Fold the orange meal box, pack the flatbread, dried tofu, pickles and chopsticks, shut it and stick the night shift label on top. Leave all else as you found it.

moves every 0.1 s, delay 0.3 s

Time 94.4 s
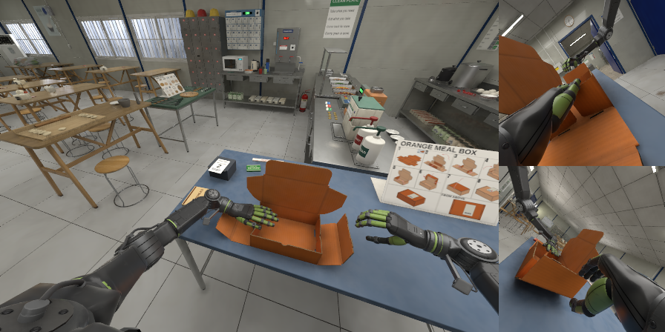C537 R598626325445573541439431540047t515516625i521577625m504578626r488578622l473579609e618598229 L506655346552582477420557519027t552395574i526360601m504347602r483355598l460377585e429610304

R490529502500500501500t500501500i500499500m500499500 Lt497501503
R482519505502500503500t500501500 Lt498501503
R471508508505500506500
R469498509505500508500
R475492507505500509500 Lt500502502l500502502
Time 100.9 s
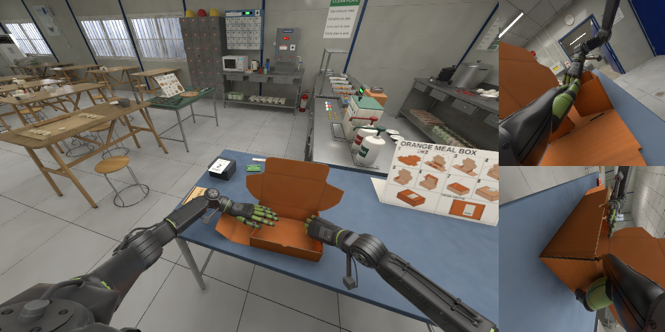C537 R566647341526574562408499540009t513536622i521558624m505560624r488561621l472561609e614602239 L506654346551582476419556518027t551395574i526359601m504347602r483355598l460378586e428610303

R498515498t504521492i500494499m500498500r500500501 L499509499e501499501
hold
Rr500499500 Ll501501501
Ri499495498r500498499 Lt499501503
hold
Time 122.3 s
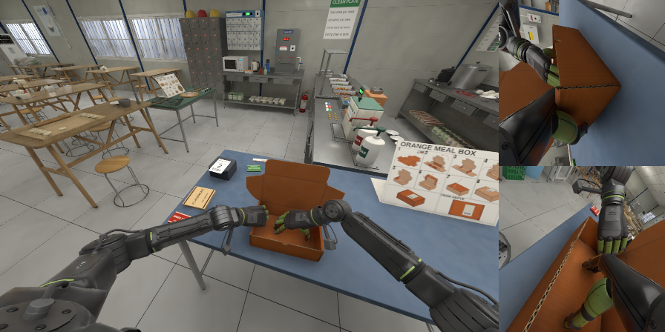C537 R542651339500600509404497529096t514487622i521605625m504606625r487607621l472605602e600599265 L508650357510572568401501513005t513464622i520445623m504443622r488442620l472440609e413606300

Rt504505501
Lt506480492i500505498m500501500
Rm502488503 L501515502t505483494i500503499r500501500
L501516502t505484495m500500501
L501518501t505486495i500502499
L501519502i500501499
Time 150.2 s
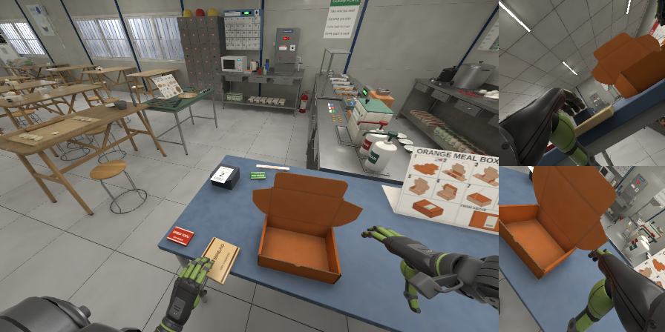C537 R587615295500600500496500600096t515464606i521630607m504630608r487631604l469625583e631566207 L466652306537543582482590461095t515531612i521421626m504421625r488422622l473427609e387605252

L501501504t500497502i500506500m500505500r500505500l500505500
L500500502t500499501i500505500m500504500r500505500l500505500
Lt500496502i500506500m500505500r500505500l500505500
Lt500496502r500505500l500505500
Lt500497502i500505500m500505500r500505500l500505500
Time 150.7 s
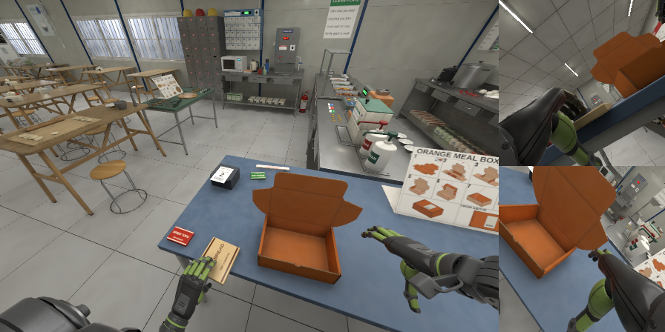C537 R587615295500600500496500600096t515464606i521630607m504630608r487631604l469625583e631566207 L468654309537542583483591462079t515523617i521430626m504429625r488431622l473430609e389608253

Lt500498501i500506500m500505500r500505500l500505500
Lt500495503i500506500m500505500r500505500l500505500
Lt500494503i500501500m500505500r500505500l500505500
Lt500494503i500500499m500505500r500501500l500505500
Lt500493502m500505500l500505500
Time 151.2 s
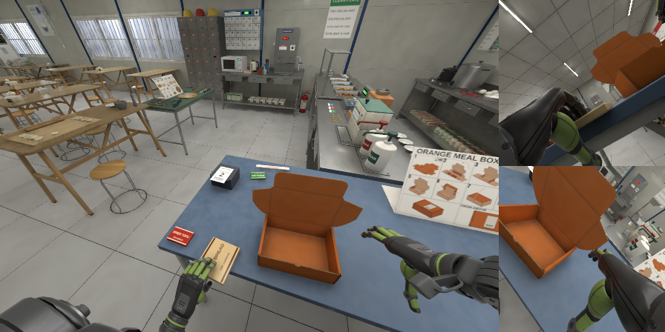C537 R587615295500600500496500600096t515464606i521630607m504630608r487631604l469625583e631566207 L468654309537542583483591462067t515519620i521437626m504435625r488438622l473436609e389608253

Lm500500499l500505500
Lt500494501l500504500
Lt500494501m500500499
Lt500501500
Lt500494500m500500501
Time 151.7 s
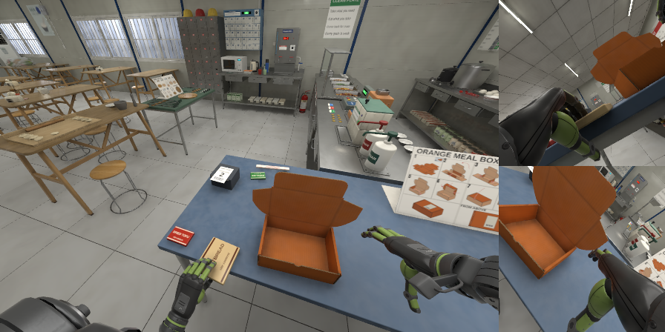C537 R587615295500600500496500600096t515464606i521630607m504630608r487631604l469625583e631566207 L468653309537542583483591462056t515510624i521438625m504439626r487440622l472444609e389608253

Lt500495500m499500500
Lt500496500m500500499
Lt500496500m500500499
Lt500496500
hold
Lt500496499
Lt500494500
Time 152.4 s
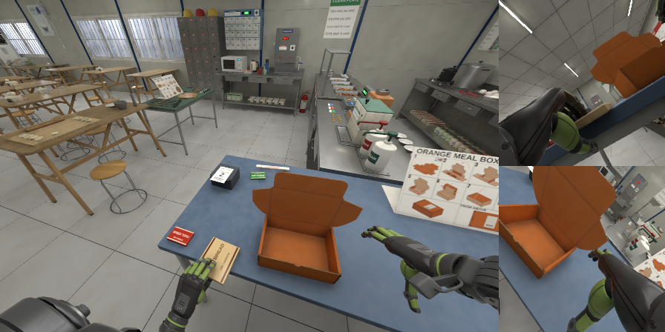C537 R587615295500600500496500600096t515464606i521630607m504630608r487631604l469625583e631566207 L468653309537542583483591462047t515500625i521438625m504438625r487440622l472446610e389607253

Lt500492500
Lt500492500
Lt500490500
Lt500489500
Lt500490500
Lt500491500
Lt500492500
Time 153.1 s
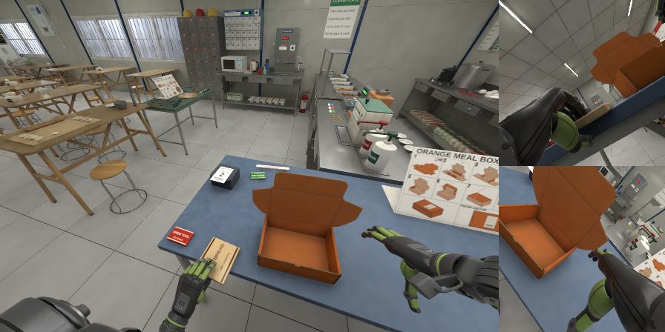C537 R587615295500600500496500600096t515464606i521630607m504630608r487631604l469625583e631566207 L468654309537542583483591462034t515487624i521438625m504438625r487440622l472446610e389607253

Lt500493500
Lt500493500
Lt500494500
Lt500493498i500503499m500501500r500502499l500495500
Lt501485495i499508497m500504499r500504499
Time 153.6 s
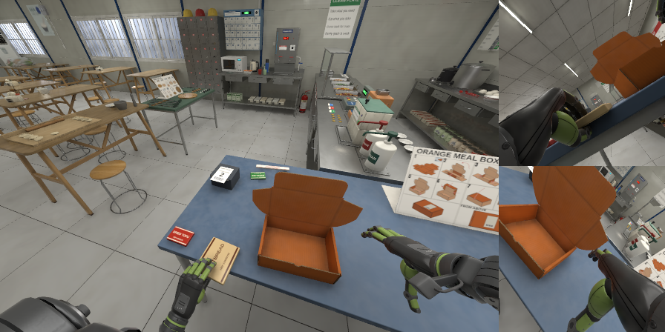C537 R587615295500600500496500600096t515464606i521630607m504630608r487631604l469625583e631566207 L468654309537542583483591462020t515473624i521438625m504438625r487440622l472446610e389607253

Lt502477491i499513495m500507497r501505498l500497499
Lt502478492i499514495r501506498l500498500
Lm501507497l500500499
hold
Ll500501500
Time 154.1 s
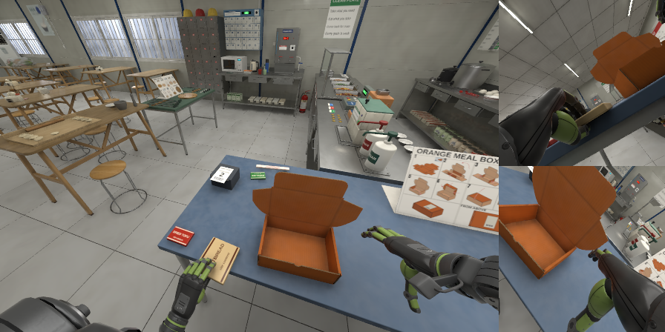C537 R587615295500600500496500600096t515464606i521630607m504630608r487631604l469625583e631566207 L468654309537542583483591462013t515467623i521439625m504438625r487439622l472442609e389608253

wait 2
L500496500498500501500
L500491500497500501500
L500484502494500502500
L500477504490500504500
L502469507486501506500
L504462510483503507500
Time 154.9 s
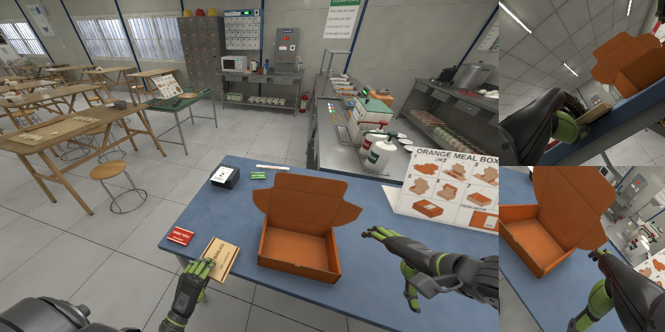C537 R587615295500600500496500600096t515464606i521630607m504630608r487631604l469625583e631566207 L468652309537543583482590461012t516466623i521440625m504439624r488440622l473442609e388606253

L507457512482507508500
L510456513482510509500i500514495m500506498l500501500
L510468509487509507500
L505486502494504503500
hold
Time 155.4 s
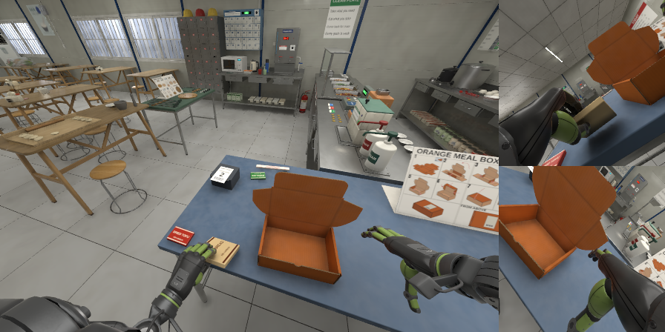C537 R587615295500600500496500600096t515464606i521630607m504630608r487631604l469625583e631566207 L470636313533567566469574440010t516465623i520440625m505440624r488442621l473442609e378589261

hold
L500499500
hold
hold
L500500510499501500500
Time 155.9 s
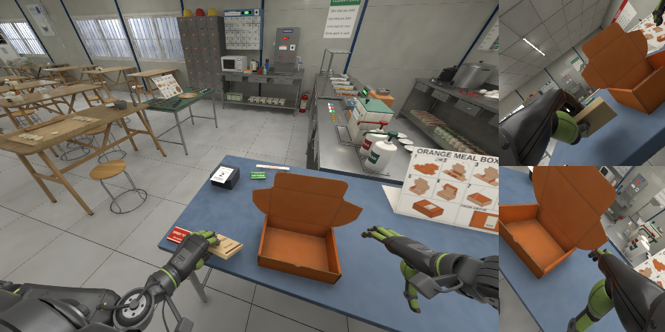C537 R587615295500600500496500600096t515464606i521630607m504630608r487631604l469625583e631566207 L472628314533577555460564434010t517465623i521440625m504441624r488442621l473443609e375579268

L501501523498502501500t500481493
L502501534494504504500
L502500540490507507500
L503496536489509507500
L503492526490510507500
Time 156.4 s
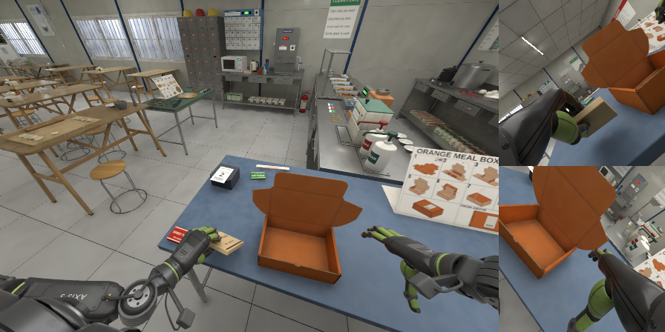C537 R587615295500600500496500600096t515464606i521630607m504630608r487631604l469625583e631566207 L473628319533578553459563434010t517465623i521440625m504441624r488442621l473443609e376579270

L503490520492511507500
L503488516493511507500
L504486511494512506500
L505484506495513505500
L505483504495514505500
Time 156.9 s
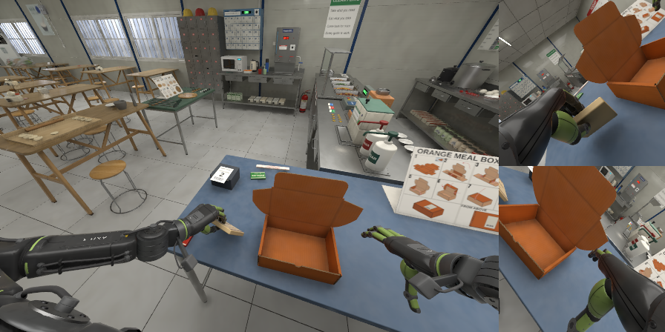C537 R587615295500600500496500600096t515464606i521630607m504630608r487631604l469625583e631566207 L474627336529590533440544433010t517465623i521440625m504441624r488442621l473443609e377572279

L506482502495515505500t499481493
L511479498497519504500
L516476494499523502500
L524476490500525499500
L533478487501527496500
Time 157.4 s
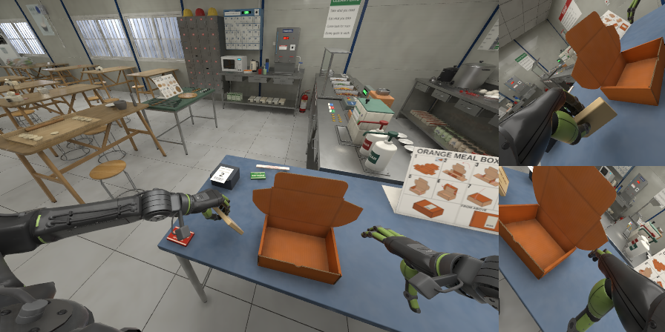C537 R587615295500600500496500600096t515464606i521630607m504630608r487631604l469625583e631566207 L476619340525595517422530445010t516465623i521440625m504441624r488442621l473443609e379567286

L541483486501527493500
L547488487501525491500
L550492489501522490500e536526530
L550496491500518489500e540526527
L549500492499515489500e541527522
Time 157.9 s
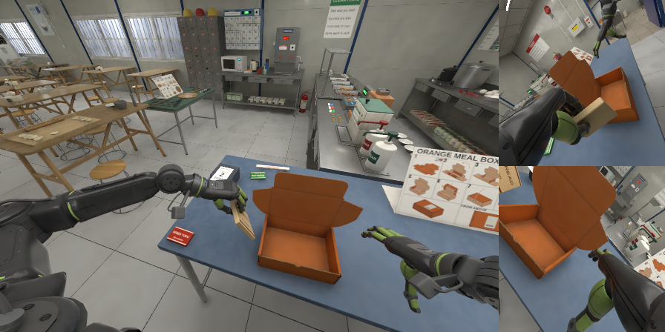C537 R587615295500600500496500600096t515464606i521630607m504630608r487631604l469625583e631566207 L492608335533594504407533486010t516465623i521440625m504441624r488442621l473443609e388573297

L547502492499512490500e541526518
L544504493499508491500e539523513
L539506494499505492500e535521508
L532506495499503493500e529518504
L525507496499501494500e522515501
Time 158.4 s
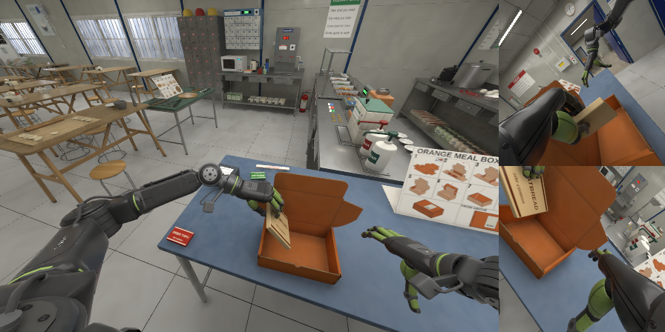C537 R587615295500600500496500600096t515464606i521630607m504630608r487631604l469625583e631566206 L520607329549586490415550516010t516465623i521440625m504441624r488442621l473443609e409587310

L516505497499500496500
hold
hold
Lt499482493
hold
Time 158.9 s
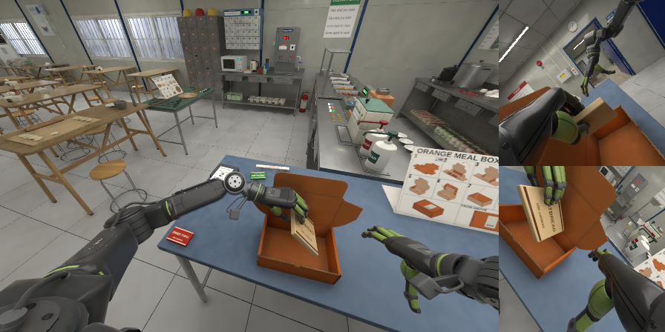C537 R587615295500600500496500600096t515464606i521630607m504630608r487631604l469625583e631565206 L537611327558580485422560520010t516465623i521440625m504441624r488442621l473443609e423596312

L499499500
L500501499
L506510496500501499500
L512522494500502499500
L515531493500502500500
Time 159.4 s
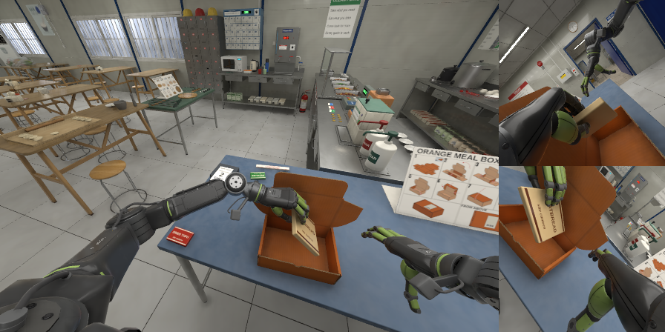C537 R587615295500600500496500600096t515464606i521630607m504630608r487631604l469625583e631565206 L537611327558580485422560519010t516465623i521440625m504441624r488442621l473443609e424596312

L516535493500502500500
L513533494
L508528496e512512494
L504521498e508507496
L502515499t499486496i499511496m500504498r500502499
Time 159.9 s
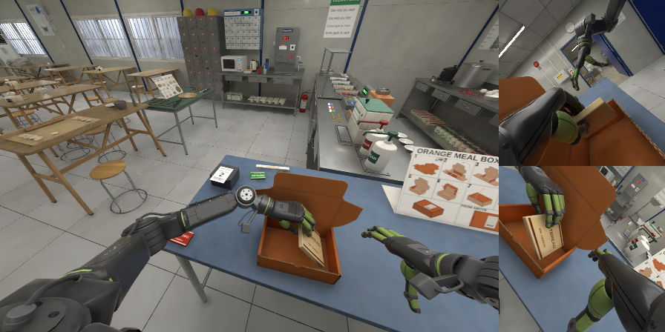C537 R587615295500600500496500600096t515464606i521630607m504630608r487631604l469625583e631565206 L544627324558580483423560522010t516465623i521440625m504441624r488442621l473443609e431604310

L498508500501500501500t499495499i500504499m500502499r500501500
L495504500501500502500t500501500i500499500m500499500r500499500l500499500
L494504500501500503500t500502499i500496500m500496500r500497500l500496500
L494507500501500504500t500499499i500499500m500499500r500499500l500499500
L495509500501500505500t500500499i500498500m500498500r500498500l500498500
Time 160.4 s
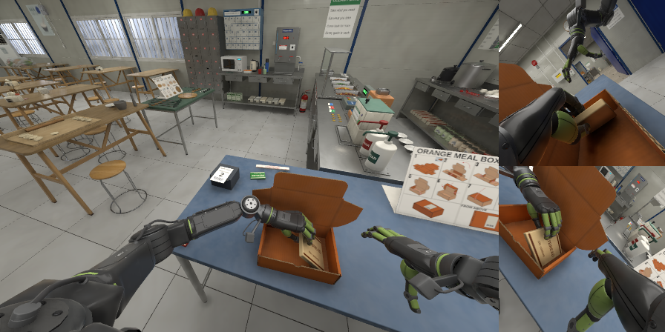C537 R587615295500600500496500600096t515464606i521630607m504630608r487631604l469625583e631565206 L546636323557581483423559523012t516467624i521440625m504441624r488442621l473443609e435608307

L496511500502500506500t500506500i500494500m500493500r500490500l500490500
L497512500503500508500t500519501i500483501m500483501r500480500l500480500
L498514500503500508500t500511501i500491500m500492501r500491500l500491500
L498512500502500507500t500520500i500486500m500486501r500486500l500484500
L497510500501500505500t499510500i500497500m500496500r500496500l500494500
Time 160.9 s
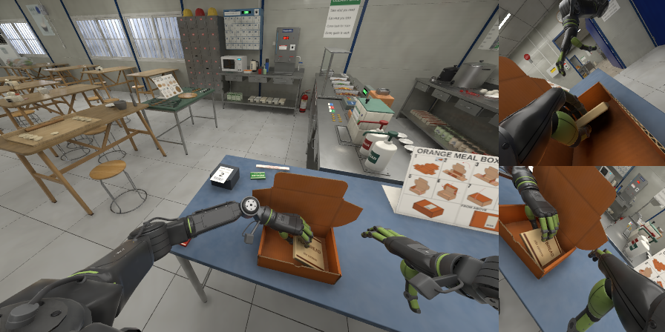C537 R587615295500600500496500600096t515464606i521630607m504630608r487631604l469625583e631565206 L544642324549586485418551524023t516472623i521434625m504434624r488435621l473435609e434606308

L494507500501500504500t499515499i500491500m500490500r500490500l500488499
L491505500502500505500t500509499l500495499
L489502502502500505500l500495500
L488502503501500505500t500504500
L488502502501500505500t500503500
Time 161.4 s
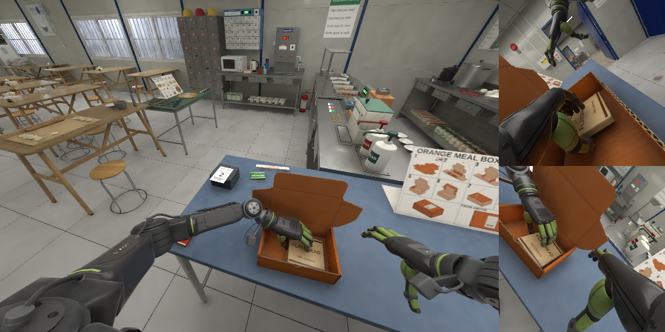C537 R587616295500600500496500600096t515464606i521630607m504630608r487631604l469625583e631565206 L542648324539591488412541526062t515495624i521418625m504418625r488418622l473416609e435605310

L488501502502500506500t500502500
L489497501502500507500t500501500e496486509
L492493500502500508500t500500501
L495493500t500496501
Lt500495500
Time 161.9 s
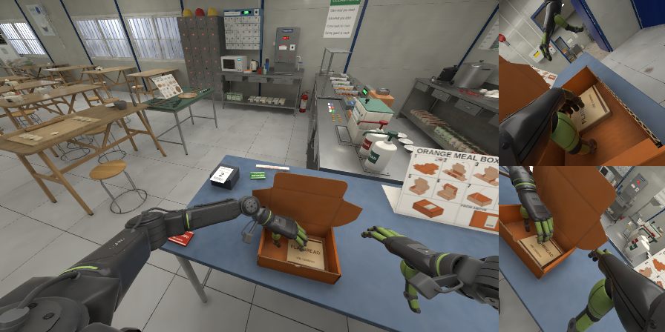C537 R587616295500600500496500600096t515464606i521630607m504630608r487631604l469625583e631566206 L535649326529595491408530527067t515497624i521416625m504415625r488415622l473413609e432601312

Lt500495500
hold
L499496500501500501500
L499483500502499504500
L498468499502498507500
L495459497502495509500
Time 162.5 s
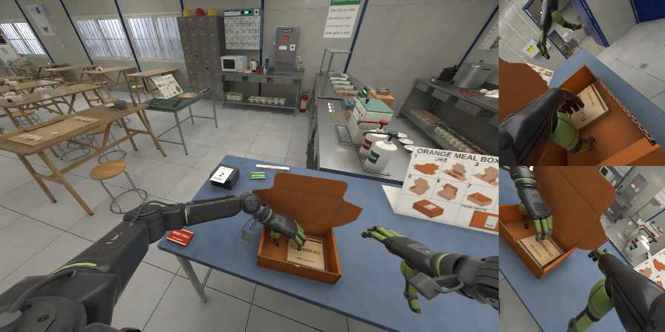C537 R587615295500600500496500600096t515464606i521630607m504630608r487631604l469625583e631565206 L534647326524597493407525527061t515492624i521416625m504415625r488415622l473413610e431596315

L489459495502491509500
L476465496501486508500
L462474498501481507500t500506500i500494500m500494500r500494500l500496499
L448486503500477504500t500514500i500487500m500486500r500487500l500490496
L438495507499474502500i500488500r500488500l500489496
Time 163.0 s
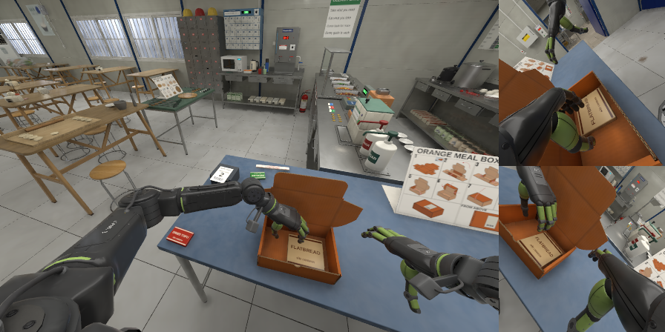C537 R587616295500600500496500600096t515464606i521630607m504630608r487631604l469625583e631565206 L531631326512599498403512520061t515491624i521416625m504415625r488415622l473413610e429585320

L433499509498473501500i500492500r500492500e441485468
L433499509499473501500l499495498e443481463
L435500509499473501500
L435500510499473501500
L434499510499473502500
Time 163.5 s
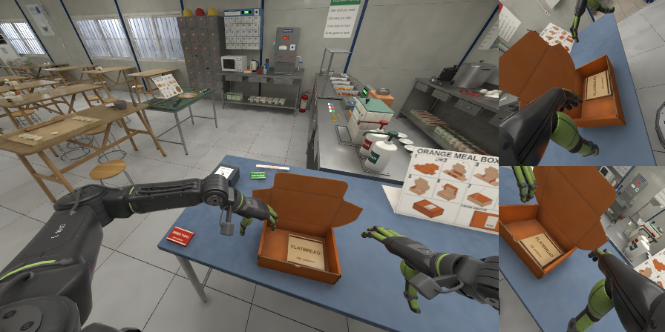C537 R587615295500600500496500600096t515464606i521630607m504630608r487631604l469625583e631565206 L503624328505600500403505476088t515505624i521402625m504402626r488402622l473403606e403576311

L434499510499473502500
L434500510499474501500
L435500510499474501500
L434499510499473502500
L439499509499475501500
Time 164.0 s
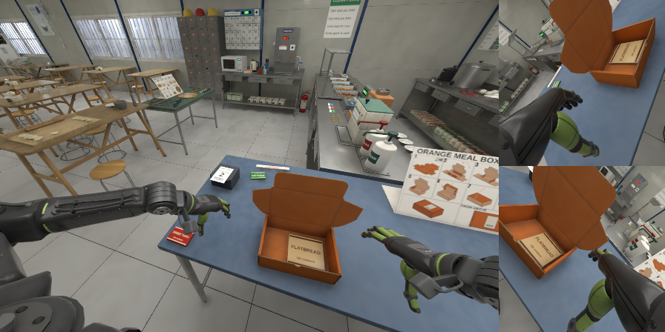C537 R587615295500600500496500600096t515464606i521630607m504630608r487631604l469625583e631566207 L467624334502600501427502431089t515505624i521401626m504401625r488401622l472401605e379564287

L462499506500484501500
L487499502
hold
hold
hold
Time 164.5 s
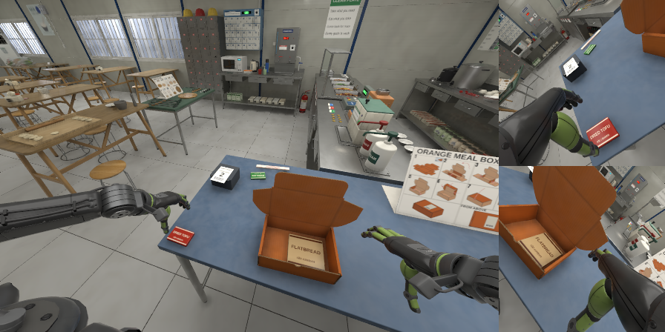C537 R587615295500600500496500600096t515464606i521630607m504630608r487631604l469625583e632566207 L436623339501600501464501407089t515505624i521401626m504401625r488401622l472401605e372550270

hold
L501499499
L502500499
hold
hold
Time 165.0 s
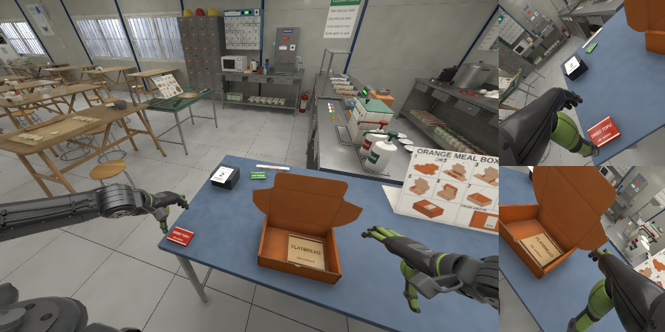C537 R587615295500600500496500600096t515464606i521630607m504630608r487631604l469625583e631566207 L435623339500600501464501407089t515505624i521401626m504401625r488401622l472401605e372550269

L500499499
hold
L498511500
L494533502500499500500
L494549503500498500500
L497555501
L499546500
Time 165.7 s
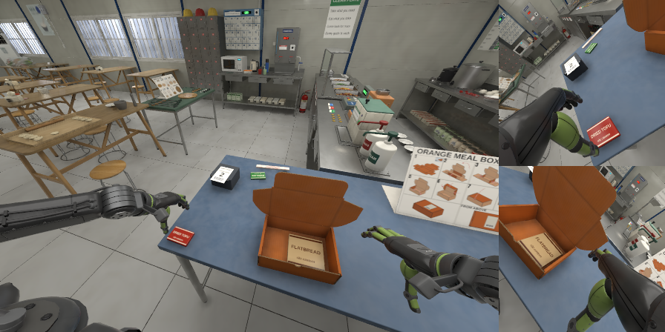C537 R587615295500600500496500600096t515464606i521630607m504630608r487631604l469625583e631566207 L435626339500600501464501407089t515505624i521401626m504401625r488401622l472401605e372550270

L500530499
L501517499t500495500i500505500m500505500r500504500l500504502
L501509499
L500504500t500488500i500511500m500512500r500511500l500510504
Lt500488500i500511500m500512500r500511500l500511503
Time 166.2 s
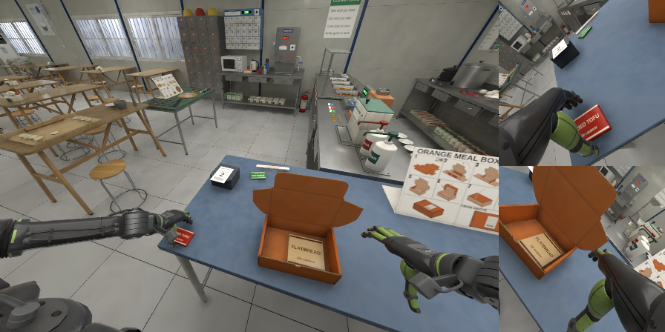C537 R587615295500600500496500600096t515464606i521630607m504630608r487631604l469625583e631566206 L433650340500600500465500406089t515505624i521401626m504401625r488401622l472401605e375560278

Lt500487500i500511500m500512500r500511500l500511502
Lt500487500i500511500m500512500r500511500l500512500
Lt500487500i500511499m500512500r500512500l500511500
Lt500487500i500511499m500512500r500512500l500510500
Lt500499501i500501500m500504501r500504500l500502500
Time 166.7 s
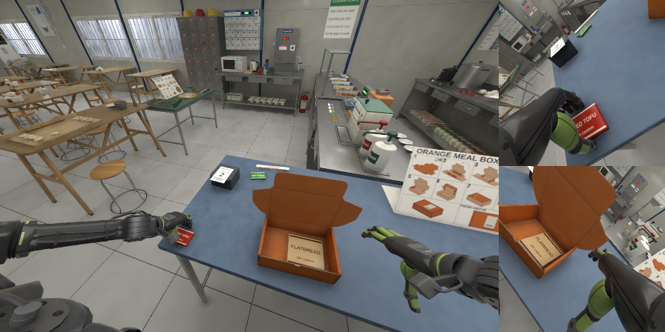C537 R587615295500600500496500600096t515464606i521630607m504630608r487631604l469625583e631566207 L433652340500600501465501406067t515496624i521416626m504413625r488414622l472415610e375561280

Lt501489500i500504500m500497500
Lt501479498i500507499m500498500r500502499
Lt502472496i500511498m500500499r500503499
L499503499t501475497m500504499
Lt501474496i499515498m500507499l500502500
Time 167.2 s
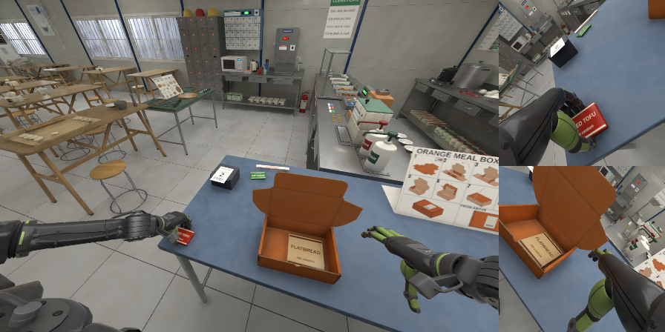C537 R587615295500600500496500600096t515464606i521630607m504630608r487631604l469625583e631566207 L433652340500600500465500406055t515493625i521423625m504422625r487424622l472425609e375561280

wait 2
L499497499
L499489499
L499469501
L500453500
L500446498
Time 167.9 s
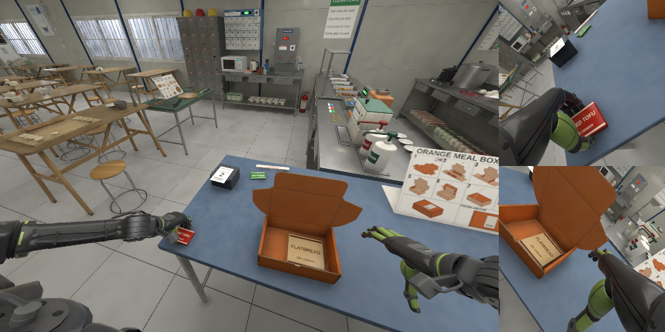C537 R587615295500600500496500600096t515464606i521630607m504630608r487631604l469625583e631566207 L433652340500600500465500406053t515490624i521423626m504423625r487423622l472426609e375561279

R502499499 L505449497e495486484
R507499500 L528467495
R514499501 L553487493499499500500
R517500501 L566497492499498500500t500474496r501504499
R517500502 L568498492500498500500
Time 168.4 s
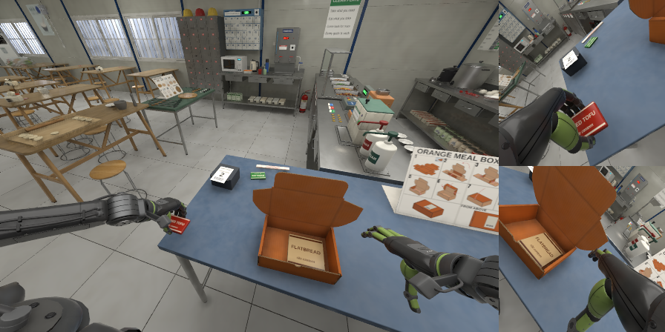C537 R587615295500600500496500600096t515464606i521630607m504630608r487631604l469625583e631566207 L434629340500600501466501406053t515490624i521423626m504423625r487423622l472426609e372552271

R517500501 L567497491501498500500e537538555
R517499500 L566496490501498500500e548536555
R517499500 L565496491500498500500e557534552
R516499500 L565498490e564531546
R516499500 L566498490500499500500e570526539
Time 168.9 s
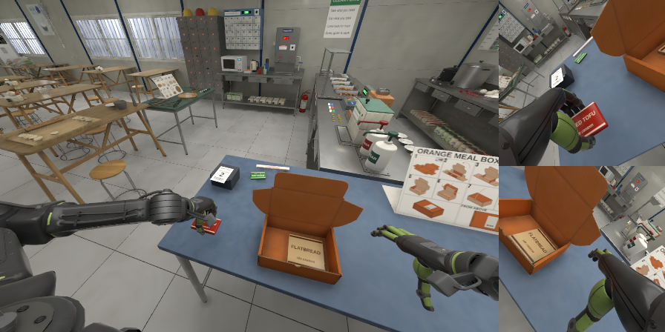C537 R596615295500600500496500600096t515464606i521630607m504630608r487631604l469625583e631562203 L467626335500600500468500405053t515490624i521423626m504423625r488423622l472426609e385569294

R516498501 L566497490500498500500e574520532
R516499500 L565496490e575515523
R516499500 L565497490501499500500t499474496r500503499e574511515
R515498500 L565497490501499500500e574507508
R515498500 L565496489500498499500e571503502
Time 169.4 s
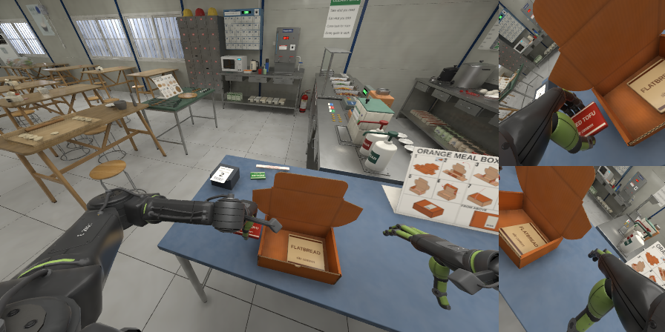C537 R605615296500600500496500600096t515464606i521630607m504630608r487631604l469625583e630558200 L503625330500600500472500404053t515490624i521423626m504423625r488423622l472426609e421584318

R515498501 L565496489e569499496
R514498501 L560497491500499499500e562496492
R508498500 L536498494
L511498497
L498498500501500499500
